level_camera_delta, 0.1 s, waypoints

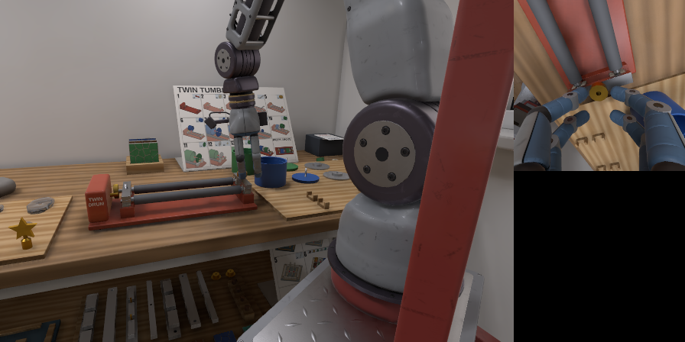R -12 208 712, 13 99 0, -5 0 100, 30, tips 18 -23 147, 18 23 147, -18 22 146, -18 -22 147. Base. Camera 290, 1 28 96, 100 -3 0

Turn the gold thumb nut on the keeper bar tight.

R494501513498402503501t500499500i500501500m500499500r500501500 B500500500
